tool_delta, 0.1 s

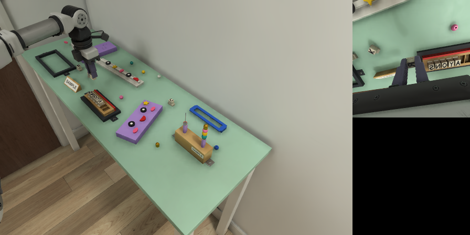R -328 549 788, 2 100 1, 71 -1 -70, 17. Base. Camera 629, 1 71 70, 100 -1 0

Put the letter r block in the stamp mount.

R490531496496501542483
